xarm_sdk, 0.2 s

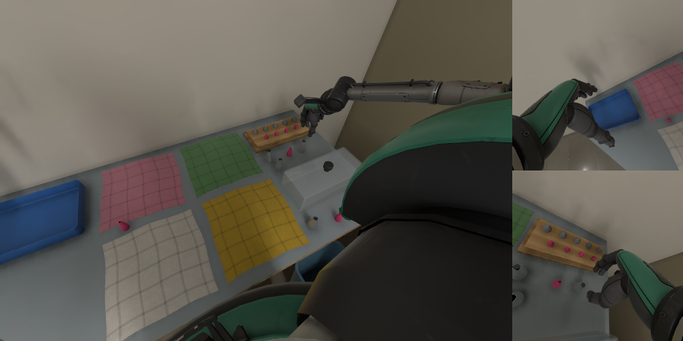R 446 -549 113, -1 0 -100, 89 -46 0, 42, tips 15 19 124, 24 75 125, 7 75 125, -10 40 66, -21 39 60. L 546 240 368, 0 0 -100, -100 0 0, 96, tips 15 12 123, 21 -106 124, 4 -106 125, -13 -107 122, -28 -104 102. Base. Head -36 49. Camera 78 -46 583, 51 -38 -77, -58 -81 2
right.set_servo_cartesian([445.6, -548.9, 113.3, -179.8, 0.4, 62.9])
right.set_gripper_position(368)
right.move_thumb(15.1, 18.6, 124.2)
right.move_index(23.5, 74.9, 125.4)
right.move_middle(6.5, 75.4, 125.3)
right.move_ring(-9.6, 39.9, 66.2)
right.move_little(-21.3, 39.2, 59.8)
left.set_servo_cartesian([545.5, 240.3, 368.0, 179.8, 0.0, -90.0])
left.set_gripper_position(850)
left.move_thumb(15.1, 12.0, 123.1)
left.move_index(21.1, -105.7, 124.2)
left.move_middle(4.0, -106.2, 125.3)
left.move_ring(-12.6, -106.9, 121.5)
left.move_little(-28.1, -104.4, 102.2)
base.move(0.0, 0.0, 0.0)
head.move(-35.6, 48.6)

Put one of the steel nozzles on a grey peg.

right.set_servo_cartesian([444.9, -552.1, 83.9, -180.2, 0.5, 62.6])
right.set_gripper_position(371)
right.move_thumb(15.2, 18.4, 124.2)
right.move_index(23.5, 75.1, 125.9)
right.move_middle(6.4, 74.9, 125.1)
right.move_little(-21.1, 39.2, 60.0)
left.set_servo_cartesian([545.6, 240.6, 367.9, 179.8, 0.0, -90.0])
base.move(0.1, -0.1, 0.0)
